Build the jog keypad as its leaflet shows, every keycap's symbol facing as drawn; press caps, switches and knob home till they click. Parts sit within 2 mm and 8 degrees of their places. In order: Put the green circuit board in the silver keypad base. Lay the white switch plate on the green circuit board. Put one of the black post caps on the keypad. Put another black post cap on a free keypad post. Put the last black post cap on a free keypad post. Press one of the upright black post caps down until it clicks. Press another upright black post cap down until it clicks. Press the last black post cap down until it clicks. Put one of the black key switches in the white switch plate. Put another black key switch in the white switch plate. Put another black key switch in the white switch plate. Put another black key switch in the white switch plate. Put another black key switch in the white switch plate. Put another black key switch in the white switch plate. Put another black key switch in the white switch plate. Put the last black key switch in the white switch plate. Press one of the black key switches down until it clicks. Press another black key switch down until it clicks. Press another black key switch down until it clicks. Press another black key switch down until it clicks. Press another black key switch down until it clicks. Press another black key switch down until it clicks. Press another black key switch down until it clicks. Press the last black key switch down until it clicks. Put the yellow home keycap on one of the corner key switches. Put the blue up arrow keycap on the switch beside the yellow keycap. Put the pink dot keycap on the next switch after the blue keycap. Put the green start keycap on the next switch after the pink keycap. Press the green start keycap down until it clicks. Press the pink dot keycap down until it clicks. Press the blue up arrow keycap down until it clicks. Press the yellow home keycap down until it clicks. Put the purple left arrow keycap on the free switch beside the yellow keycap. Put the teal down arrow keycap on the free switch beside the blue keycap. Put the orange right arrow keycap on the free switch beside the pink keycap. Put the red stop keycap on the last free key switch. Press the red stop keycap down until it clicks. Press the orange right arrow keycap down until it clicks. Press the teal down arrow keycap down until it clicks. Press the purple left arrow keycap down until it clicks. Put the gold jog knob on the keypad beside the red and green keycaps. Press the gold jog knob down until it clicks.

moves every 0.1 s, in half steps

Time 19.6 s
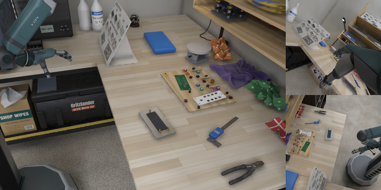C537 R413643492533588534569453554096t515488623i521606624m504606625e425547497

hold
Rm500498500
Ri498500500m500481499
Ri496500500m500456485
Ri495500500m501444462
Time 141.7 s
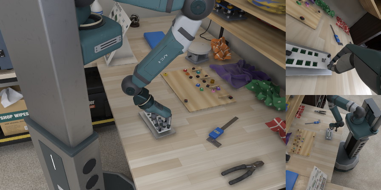C537 R524682437500600500599500488000t515538624i516556626m506543575e543555431

R504484501
R521484509500496500500t501500500
R537490518500490500500
R544498520500490500500
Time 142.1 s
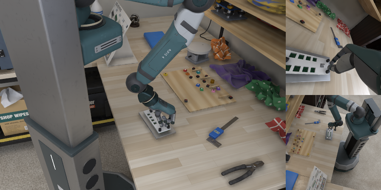C537 R529679439500600500600500493000t516538624i516556626m506543575e543550434

R540500519500492500500
R523504511
R510510506t499500500
R500514502
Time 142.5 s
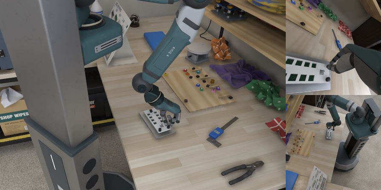C537 R533681441500600500600500495000t515538624i516556626m506543575e544548437

R500512500
R500512500
R500514500
hold
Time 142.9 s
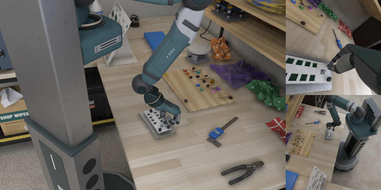C537 R533682441500600500600500495000t515538624i516556626m506543575e544550437

hold
R500512500
hold
hold
R502514500i500499500
R500516500t501500500
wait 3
R502502500t501486501i499512499
R499488502t501482500i499515498
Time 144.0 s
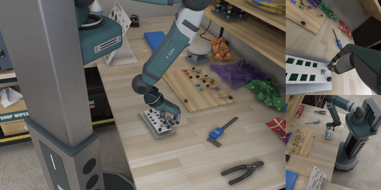C537 R533682441500600500600500495000t515537624i516558626m506543575e544550437

R487480514502498500500t501481500i499515498
R471474534504494499500t500493500i500506500
R446482565510488500500t501500500i500500501
R429494589515482501500t500504500
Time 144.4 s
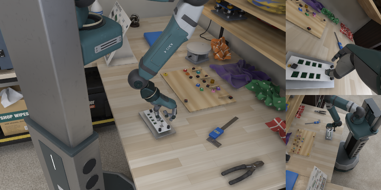C537 R527678448500600504600500500021t516521624i515571625m506543575e544549445

R427500590515480501500
R439500577513480501500
R464500546508488500500i500499500
R486500520
